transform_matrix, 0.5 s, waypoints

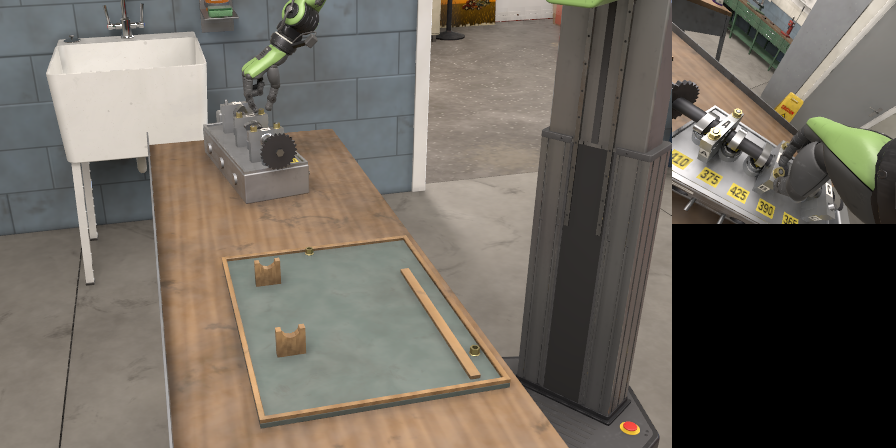R 368 -624 1020, -1 -2 -100, 89 -45 0, 7, tips 13 32 124, 18 64 125, 7 45 70, -11 42 62. Base. Camera 1548 729 1562, -66 -62 -43, -68 73 -1
matrix: 0.448 0.894 -0.013 0.368 0.894 -0.448 -0.024 -0.624 -0.027 -0.001 -1.000 1.020; gripper: 0.007; thumb: 0.013 0.032 0.124; index: 0.018 0.064 0.125; middle: 0.007 0.045 0.070; ring: -0.011 0.042 0.062
base: 0.000 0.000 0.000

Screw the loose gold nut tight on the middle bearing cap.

matrix: 0.447 0.894 -0.013 0.368 0.894 -0.448 -0.024 -0.623 -0.028 -0.001 -1.000 1.020; gripper: 0.000; thumb: 0.011 0.045 0.123; index: 0.023 0.050 0.123; middle: 0.007 0.045 0.069
base: 0.000 0.000 0.001
